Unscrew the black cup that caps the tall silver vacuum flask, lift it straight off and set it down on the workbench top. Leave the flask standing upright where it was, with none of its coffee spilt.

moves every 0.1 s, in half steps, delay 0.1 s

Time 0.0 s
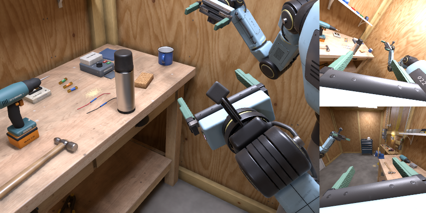C534 R533583500438506422423476559110e614634520 L523577375478507597589461523110e590623309

hold
R500504500 L500504500
R500514500e500514500 L500514500e500514500
R500528500e498528501 L500528500e500528500
R500540500e500540500 L500540500e500540500
R500548500e502544496 L500548500e503546501
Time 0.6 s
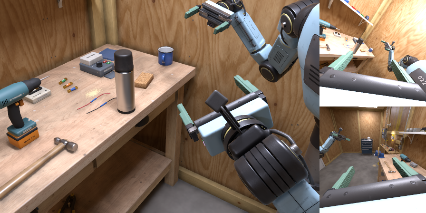C534 R533589500438506422423476559110e614639520 L523582375478507597589461523110e590628309

R500552500e504546495 L500552500e504546502
R500546500e501542497 L500546500e503544501
R500540500e500540500 L500540500e500540500
R500538500e498540501 L500538500e500540500
R500540500e500540500 L500540500e500540500
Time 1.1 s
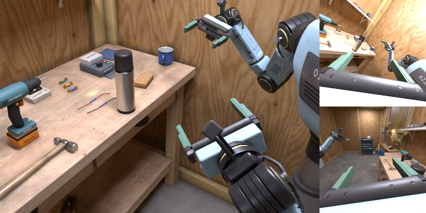C534 R533601500438506422423476559110e614651519 L523595375478507597589461523110e591640309

R500540500e500540500 L500540500e500540500
R500538500e499540503 L500538500e499538498
R500538500e499540503 L500538500e499540498
R500540500e501540502 L500540500e500542500
R500542500e500542500 L500542500e500542500
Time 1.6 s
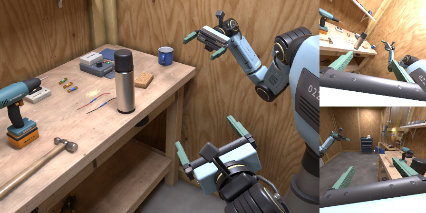C534 R533612500438506422423476559110e614662519 L524606375478507597589461523110e591651309

R500538500e497540502 L500538500e497540499
R500526500e495534508 L500526500e494534499
R500512500e497518507 L500512500e494518499
hold
hold
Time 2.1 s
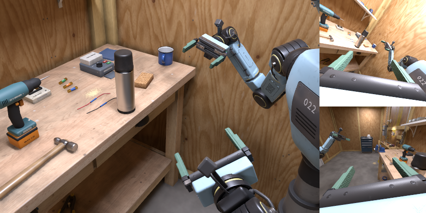C534 R533618500438506422423476559110e614669521 L524611375478507597589461523110e590658309

hold
hold
R489510505499504498500
R475520509499510496500
R457534519499520491500
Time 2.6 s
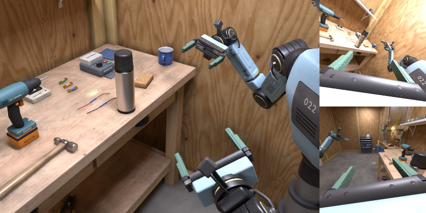C534 R530620501436507424425477561110e614669520 L524612375478507597589461523110e590658309

R439550528498530487500
R430564536495538484500
R426570541493542483500
R427574545495544484500
R429574549493544486500
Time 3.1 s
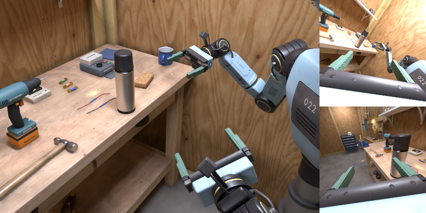C534 R512636511415514449447489584110e615672515 L524612375478507597589461523110e590658309

R429572549491544487500
R432570547492542488500
R439560542495536492500
R450548533496530493500
R464534521497520495500
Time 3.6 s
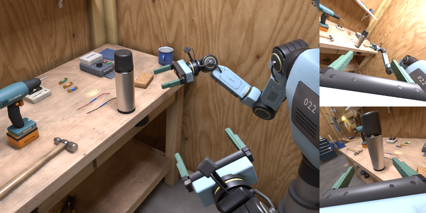C534 R495653522404520479478499598110e610676509 L524612375478507597589461523110e590658309

R477520513498512497500
R490508507
hold
hold
R486500497
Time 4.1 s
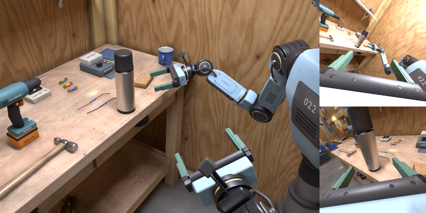C534 R492656524404521484484500599110e607677507 L524612375478507597589461523110e590658309

R468498492
R445496486
R430498481e435500492
R421502482
R422506484500500500492
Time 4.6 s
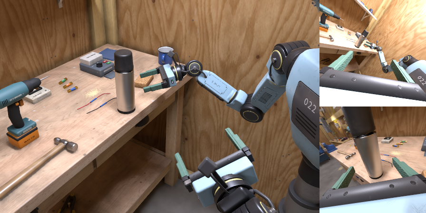C534 R477656520404521484484500599110e593677507 L524612375478507597589461523110e590658309

R426508486
R433510489500500500490
R441506491
R451504491
R467502493
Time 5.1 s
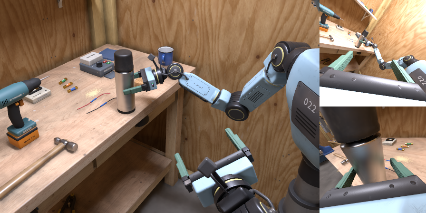C534 R459657517404521484484500599097e579674505 L524612375478507597589461523110e590658309

R481502496
R492500498
hold
R500500500
R500500500500500500460
R500500500500500500460
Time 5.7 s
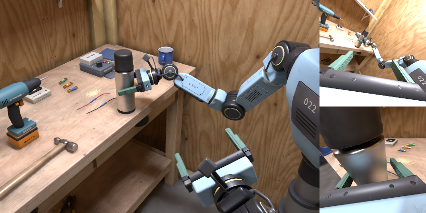C534 R456657517404521484484500599097e577673505 L524612375478507597589461523110e590658309

R500500500500500500460
R500500500500500500460
R501502502500500500490
R499502503498500501490
R499500503500500500490
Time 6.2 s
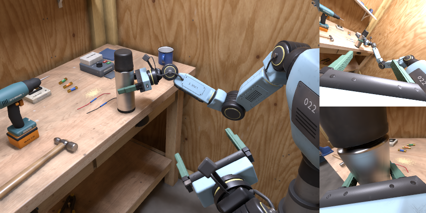C534 R456657516404521484484500599072e577673505 L524612375478507597589461523110e590658309

R501494502500500500500
R501486502
R499468503
R500452500
R502456499
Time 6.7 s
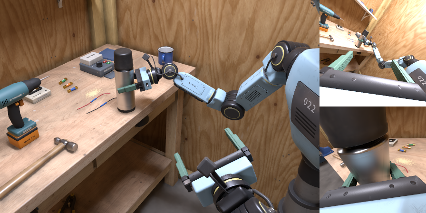C534 R456654517404522484484500599072e575672506 L523612376478507597589461523110e590658309

R502466499
R501480502
Re496502493
hold
hold
